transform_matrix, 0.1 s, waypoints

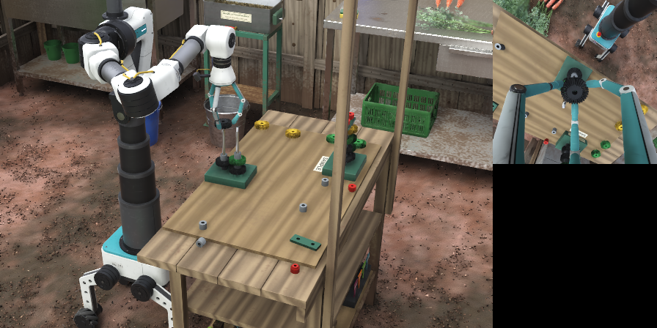R 425 -98 221, 0 0 -100, -4 100 0, 52, tips 0 -33 199, 28 16 199, -28 16 199. Base. Camera 1331 -1991 1290, -34 79 -51, 92 40 0
matrix: -0.999 -0.043 -0.001 0.425 -0.043 0.999 -0.001 -0.098 0.001 -0.001 -1.000 0.221; gripper: 0.052; thumb: 0.000 -0.033 0.199; index: 0.028 0.016 0.199; middle: -0.028 0.016 0.199
base: 0.000 0.000 0.000

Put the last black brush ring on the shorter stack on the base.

matrix: -0.999 -0.052 0.004 0.425 -0.052 0.999 -0.005 -0.098 -0.004 -0.006 -1.000 0.210; gripper: 0.036; thumb: 0.000 -0.018 0.196; index: 0.008 0.004 0.193; middle: -0.008 0.004 0.193
